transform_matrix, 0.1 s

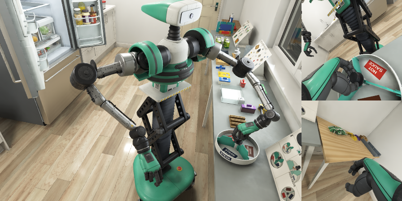R 349 -404 137, 18 -3 -98, 97 -17 18, 29, tips 15 25 124, 23 69 125, 7 69 126, -10 40 66, -22 39 60. L 440 163 105, -1 -2 -100, 74 68 -2, 26, tips 17 -25 125, 24 -67 125, 6 -65 124, -11 -43 56, -22 -42 50. Base. Camera 739 -776 943, -62 53 -58, 64 77 2
right matrix: 0.175 0.969 0.176 0.349 0.985 -0.173 -0.031 -0.404 0.001 0.179 -0.984 0.137; gripper: 0.029; thumb: 0.015 0.025 0.124; index: 0.023 0.069 0.125; middle: 0.007 0.069 0.126; ring: -0.010 0.040 0.066; little: -0.022 0.039 0.060
left matrix: -0.678 0.735 -0.011 0.440 0.735 0.677 -0.021 0.163 -0.008 -0.022 -1.000 0.105; gripper: 0.026; thumb: 0.017 -0.025 0.125; index: 0.024 -0.067 0.125; middle: 0.006 -0.065 0.124; ring: -0.011 -0.043 0.056; little: -0.022 -0.042 0.050
base: 0.000 0.000 0.000

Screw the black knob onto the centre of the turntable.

right matrix: 0.175 0.969 0.176 0.349 0.985 -0.173 -0.029 -0.405 0.003 0.178 -0.984 0.136
left matrix: -0.219 0.976 -0.020 0.438 0.976 0.219 -0.021 0.157 -0.016 -0.024 -1.000 0.104; gripper: 0.011; thumb: 0.014 -0.040 0.122; index: 0.023 -0.062 0.124; middle: 0.006 -0.062 0.123; ring: -0.011 -0.043 0.055; little: -0.021 -0.041 0.051
